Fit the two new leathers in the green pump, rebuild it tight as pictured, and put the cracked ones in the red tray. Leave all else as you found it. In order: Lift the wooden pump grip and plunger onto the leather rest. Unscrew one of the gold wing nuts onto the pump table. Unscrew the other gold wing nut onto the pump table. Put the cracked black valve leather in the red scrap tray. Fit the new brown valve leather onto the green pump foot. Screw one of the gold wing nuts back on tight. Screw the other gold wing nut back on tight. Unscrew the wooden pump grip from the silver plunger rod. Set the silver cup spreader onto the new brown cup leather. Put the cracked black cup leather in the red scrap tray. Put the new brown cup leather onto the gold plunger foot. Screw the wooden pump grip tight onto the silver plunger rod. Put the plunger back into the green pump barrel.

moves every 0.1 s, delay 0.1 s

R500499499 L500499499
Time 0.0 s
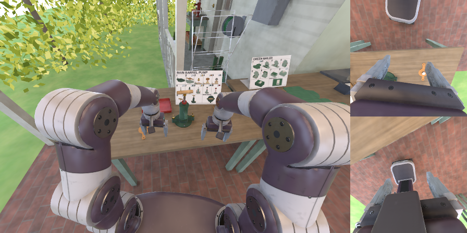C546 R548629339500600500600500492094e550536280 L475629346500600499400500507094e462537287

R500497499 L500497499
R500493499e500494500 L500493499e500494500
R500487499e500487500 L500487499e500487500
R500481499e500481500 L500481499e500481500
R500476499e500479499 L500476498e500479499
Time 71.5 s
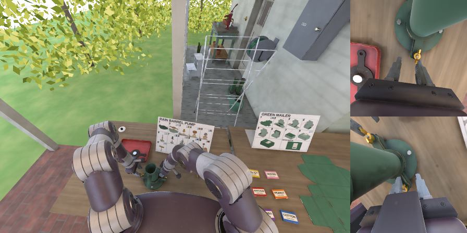C546 R480727334470595502546513588038e516610307 L438726335523597498492499400038e430601326

R520499505 L517499511
R523499498 L522499505
R522499489 L524499498
R519500484 L523498492
R512500481 L517499487
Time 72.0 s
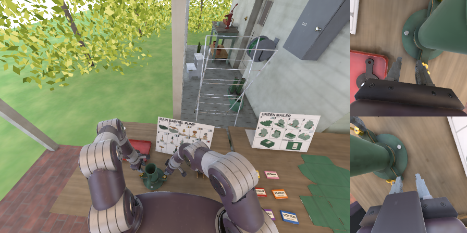C546 R489726335469595503546513588038e523609306 L445726339522598498492499400038e437601328

R504499480 L510499483
R494499483 L501499482
R487500487 L493499483
R481500494 L485500487
R479500500500500499500 L480500491
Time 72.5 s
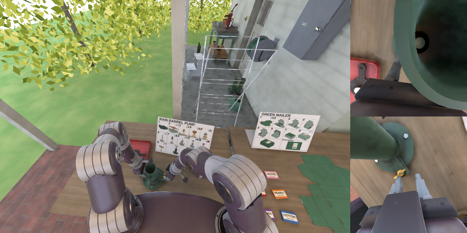C546 R489726327469595503546512588038e523608301 L449726332522597498492500400037e439601323

R485500501499500495500 L485502494
R493500498499500492462 L493504495500500500462
R499500496499500494500
hold
L502499499
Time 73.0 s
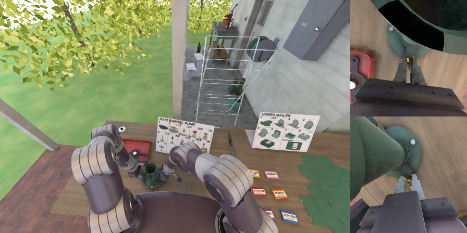C546 R483727327477597502547509588016e513606305 L443727329523597498492500400015e434602322

R502499498499503500500 L502499499501503501500
R502499498496518501500 L502499499504518500500
R502499498491534501500 L501499499508535500500
R502499498488542502500 L501499499510543499500
R502499498488545503500 L501499499511545499500
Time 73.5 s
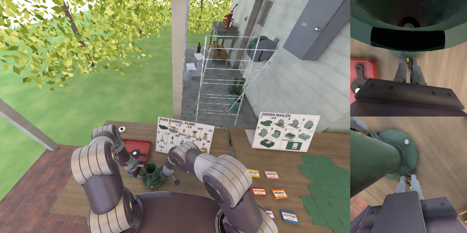C546 R483727327478598504567512573016e512606305 L443727329522597497468505405015e435602321

R502499498488545503500 L501500499512545499500
R501500498488544502500 L502500499512544498500
R501500498490537502500 L502500499510537498500
R501500498492528503500 L502500499507528498500
R501500499495517503500 L502500498505517498500
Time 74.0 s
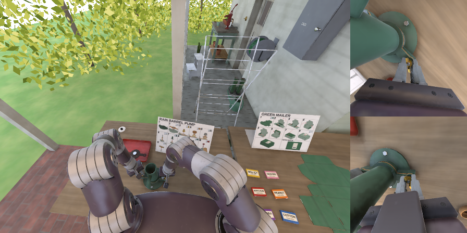C546 R483727327480598503598520506017e509604308 L443727329521598497413518454016e437603316

hold
L501500498
hold
R501501500499503502528 L501500498501503499529
hold
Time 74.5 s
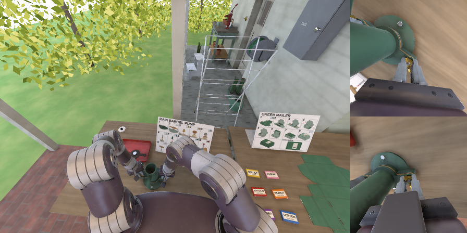C546 R483726327479598502598521494018e509604309 L443727329521598498408519465016e437603315

hold
hold
R501496500 L501496499
R504484499 L498485499
R506473497500497500504 L494472502501503500514
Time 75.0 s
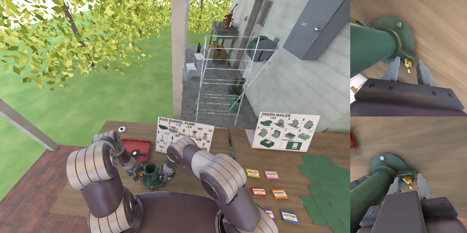C546 R484727327478597502597522491046e510604309 L443727329522598498408520468045e437603314

R506472493497482500500 L489466514505520501500
R508477488494466500500 L487465525508537502500
R517481486492457498500 L492464530509546504500
R528481486491455495500 L500460530509549504500
R542480490491456490500 L509457525508550504500
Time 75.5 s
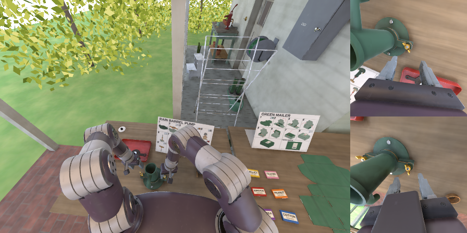C546 R488714323480597487593523528050e511592314 L438711338519598499402519512059e438590314

R553479496493457487500 L515456521507549504500
R559478505494460484500 L521456516507549505500
R560477512496463482500 L525457513506549504500
R558475520498466481500 L528458508505550504500
R555474527500469481500 L530459504504550504500
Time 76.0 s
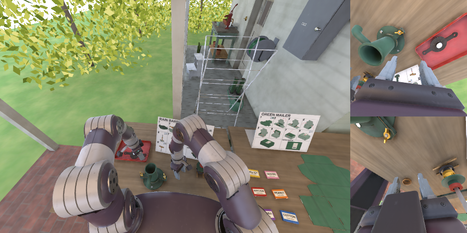C546 R513703324518595473555513583050e515583318 L445689349510600500448505585059e448574309

R551473532502472481500 L532460499503549504500
R546474534503474481500 L533463494502548504500
R537484527503480485500 L530468491501543504500
R527496517502488490500 L525476489500535503500
R515501508502494495500 L515486492500521502500
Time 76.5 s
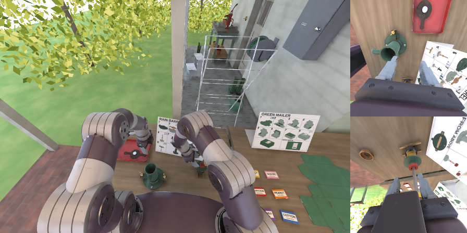C546 R538691339553584491513502599050e519579319 L460670348501600500531499595059e458562300

hold
hold
R500499499500499499500
L501499499
hold
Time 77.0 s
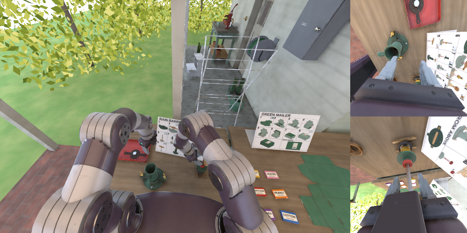C546 R541692341557582496508500600050e520581319 L464666347500600500548500588059e460560297

R502501499
R508510499
R514519498
R516522497
R515520497
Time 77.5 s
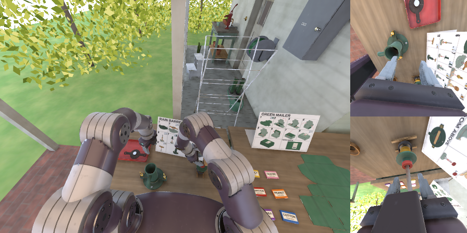C546 R544696341557582495508500600050e521584321 L464666347500600500547500588059e460560297

R512516498
R508511498
R504505498
hold
hold
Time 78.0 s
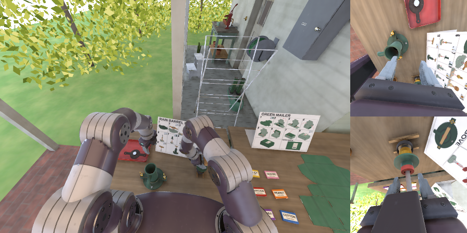C546 R549704340557582495507500600050e523590324 L464666347500600500547500588059e460560297

R501499499500500500460
R501499499500500500460
R500500499500500500460
R500500499500500500481
hold
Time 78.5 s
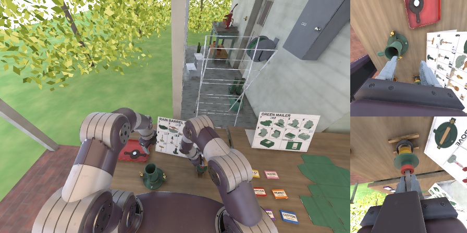C546 R549704341557582495507500600016e523590324 L464666347500600500547500588059e460560297

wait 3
R500499500500489500500
R500499501501477500500
R500499500500472500500
R499499500500471500500
R499499500500471500500
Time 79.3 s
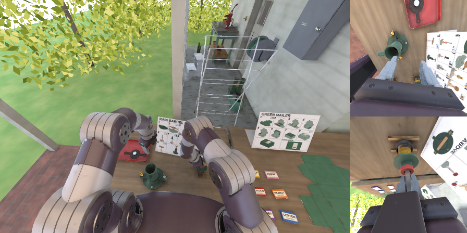C546 R550704341557582511482500598016e522589321 L464666347500600500547500588059e460560297

R499499500499471500500
R499499500499470500500
R499499500500470500500
R499499499500471500500
R498499499500472499500
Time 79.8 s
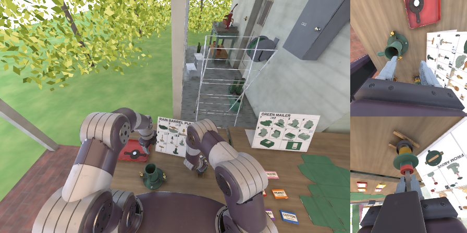C546 R549704342543582537435500576016e525587315 L464666347500600500547500588059e460560297

R498500498500477500500
R499500498500483500500
R500500498499491500500
R500500499
hold
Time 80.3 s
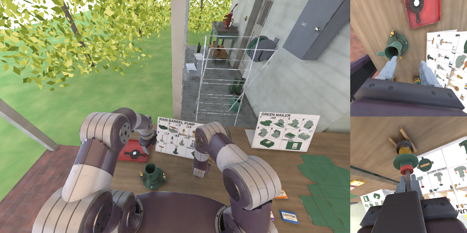C546 R548704342527582551412500548016e531587313 L464666347500600500547500588059e460560297

R500500499500499500500
hold
hold
R500500499500500500528
hold
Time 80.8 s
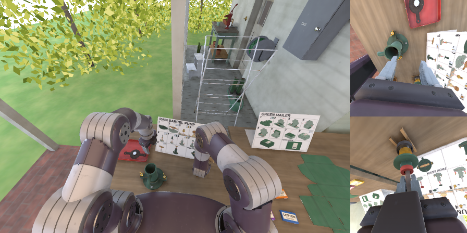C546 R548704342527582551412500547016e531587313 L464666347500600500547500588059e460560297

hold
hold
R500497498
R497488493
R493478486
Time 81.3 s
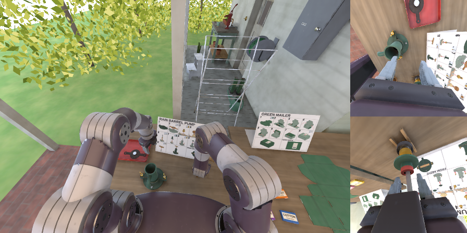C546 R548704342527582550412500547044e531587313 L464666347500600500547500588059e460560297

R489466478
R488456475500502500516
R496446484502509502500
R508440495504519505500
R518438502507529508500
